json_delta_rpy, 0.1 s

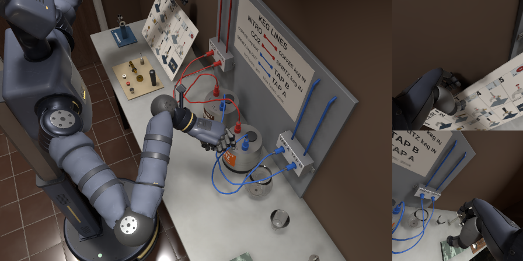R 496 -324 1298, 23 -19 -95, 87 -39 29, 41, tips 15 8 124, 15 85 125, 6 44 74, -10 40 67, -21 39 60. L 592 574 1173, -15 -3 -99, -97 -18 15, 37, tips 15 -21 124, 21 -73 125, 4 -73 126, -12 -74 122, -28 -76 109. Base. Camera 276 -844 2180, 15 55 -82, 96 -27 0

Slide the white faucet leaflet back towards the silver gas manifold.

{"left": {"position": {"x": 0.5, "y": 0.0, "z": -8.6}}}
